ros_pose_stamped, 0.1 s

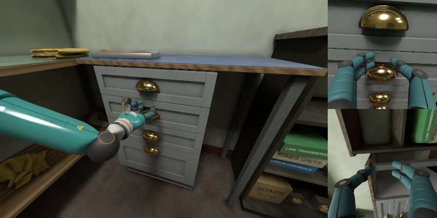R 465 -336 744, 100 4 -7, -7 0 -100, 44, tips 0 -31 145, 12 30 147, -12 30 146. L 561 224 654, 100 0 -4, 0 -100 -1, 35, tips 0 27 145, 12 -26 147, -12 -25 147. Base. Head 17 29. Camera 175 27 874, 84 26 -48, 29 -96 0
right_pose: {position: {x: 0.4646, y: -0.3359, z: 0.7443}, orientation: {x: -0.528, y: 0.507, z: -0.471, w: 0.492}}
right_gripper: {position: 0.0438}
right_thumb: {thumb_x: 0.0000, thumb_y: -0.0313, thumb_z: 0.1454}
right_index: {index_x: 0.0115, index_y: 0.0296, index_z: 0.1466}
right_middle: {middle_x: -0.0115, middle_y: 0.0297, middle_z: 0.1465}
left_pose: {position: {x: 0.5614, y: 0.2236, z: 0.6536}, orientation: {x: -0.720, y: 0.003, z: -0.694, w: 0.000}}
left_gripper: {position: 0.0347}
left_thumb: {thumb_x: 0.0000, thumb_y: 0.0266, thumb_z: 0.1454}
left_index: {index_x: 0.0115, index_y: -0.0255, index_z: 0.1470}
left_middle: {middle_x: -0.0115, middle_y: -0.0250, middle_z: 0.1468}
base: {forward: 0.0000, left: 0.0000, turn_left: 0.000}
head: {pan: 0.299, tilt: 0.499}

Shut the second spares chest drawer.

right_pose: {position: {x: 0.4647, y: -0.3356, z: 0.7445}, orientation: {x: -0.528, y: 0.507, z: -0.472, w: 0.492}}
right_gripper: {position: 0.0785}
right_thumb: {thumb_x: 0.0000, thumb_y: -0.0493, thumb_z: 0.1454}
right_index: {index_x: 0.0115, index_y: 0.0468, index_z: 0.1465}
right_middle: {middle_x: -0.0115, middle_y: 0.0477, middle_z: 0.1465}
left_pose: {position: {x: 0.5463, y: 0.2252, z: 0.6546}, orientation: {x: -0.720, y: 0.003, z: -0.694, w: 0.001}}
left_gripper: {position: 0.0762}
left_thumb: {thumb_x: 0.0000, thumb_y: 0.0496, thumb_z: 0.1454}
left_index: {index_x: 0.0115, index_y: -0.0475, index_z: 0.1470}
left_middle: {middle_x: -0.0115, middle_y: -0.0480, middle_z: 0.1468}
base: {forward: 0.0000, left: -0.0001, turn_left: 0.000}
